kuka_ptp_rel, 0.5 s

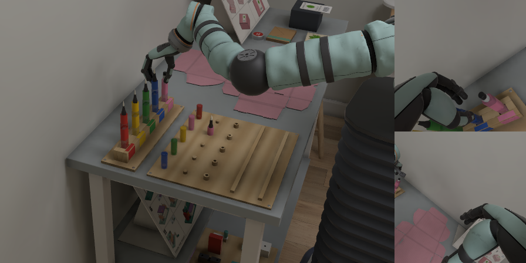R joints 116 76 -70 124 -123 106 -139, 420 -157 423, 0 0 -100, 100 0 0, 81, tips 13 -10 103, 18 89 104, 3 90 105. L joints 66 38 -54 74 62 -95 101, 642 197 116, 0 0 -100, -91 -42 0, 22, tips 13 -23 105, 20 -57 106, 6 -57 105. Torso joints 273. Base. Camera -19 1212 765, 39 -73 -56, -87 -50 5

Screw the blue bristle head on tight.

R: PTP_REL {A1 -0.10, A2 0.14, A3 0.02, A4 0.01, A5 0.04, A6 -0.10, A7 -0.06}
L: PTP_REL {A1 -0.71, A2 -0.25, A3 1.41, A4 -1.28, A5 0.89, A6 -7.81, A7 10.71}
L: GRIP(21.1)
SET_base({forward 0.0, left -0.3, turn_left -0.04})
